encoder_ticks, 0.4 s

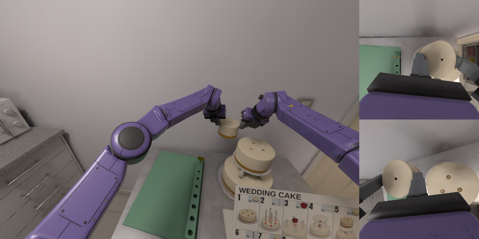R joints 113 16 70 47 95 72 2, 745 -104 373, 50 27 -82, 18 -96 -21, 0. L joints 114 0 64 38 99 72 14, 740 14 374, 52 -22 -83, -8 -97 21, 0. Torso joints 760. Base. Camera 138 27 721, 82 27 -50, 31 -95 0
3334,2228,2850,2587,3126,2867,2074,0,3349,2052,2772,2478,3170,2862,2204,0,760,0,0,2048

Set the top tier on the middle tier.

3336,2232,2854,2596,3129,2863,2076,0,3352,2054,2777,2484,3173,2857,2208,0,760,0,0,2041
